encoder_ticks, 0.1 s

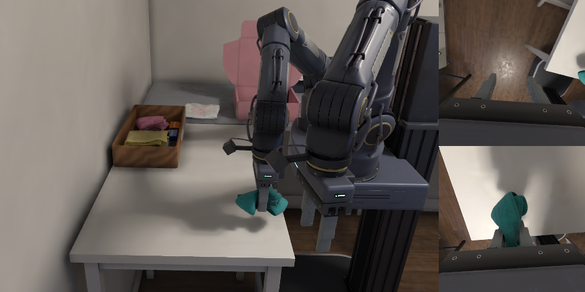R joints -52 75 19 68 -32 62 82, 306 283 833, 1 0 -100, -1 -100 0, 22. L joints 15 9 -46 97 -4 60 -49, 256 559 957, 0 -1 -100, 16 -99 1, 59. Torso joints 480. Base. Camera 440 1113 1371, -3 -91 -42, -100 2 3
1456,2896,2261,2816,1678,2750,2978,22,2221,2151,1527,3148,2006,2726,1492,59,480,0,0,2048

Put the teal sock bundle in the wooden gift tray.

1489,2859,2277,2834,1668,2774,2961,22,2221,2151,1527,3148,2006,2726,1493,59,480,0,0,2048
